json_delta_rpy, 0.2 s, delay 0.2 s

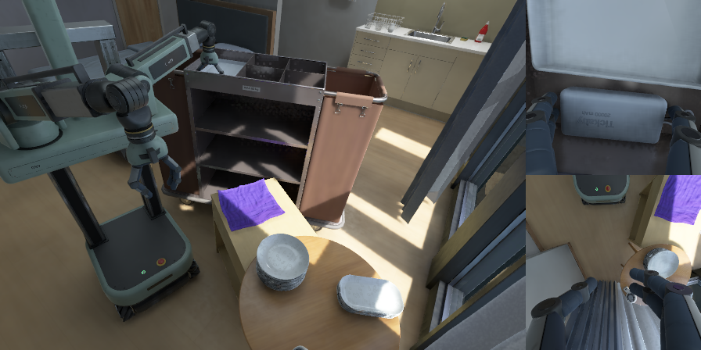R 590 40 1113, 9 4 -99, 0 100 4, 45, tips 0 -32 145, 12 30 147, -12 30 147. L -87 608 1065, -6 4 -100, 76 65 -2, 126, tips 0 84 140, 12 -83 142, -12 -83 142. Camera 1126 -104 1594, -56 52 -64, 65 76 6

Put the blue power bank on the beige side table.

{"left": {"position": {"x": 0.1, "y": 0.3, "z": -2.1}, "grip": 0.94, "thumb": {"thumb_x": 0.0, "thumb_y": -1.5, "thumb_z": 1.6}, "index": {"index_x": 0.0, "index_y": -1.1, "index_z": 0.8}, "middle": {"middle_x": 0.0, "middle_y": -2.0, "middle_z": 0.5}}}
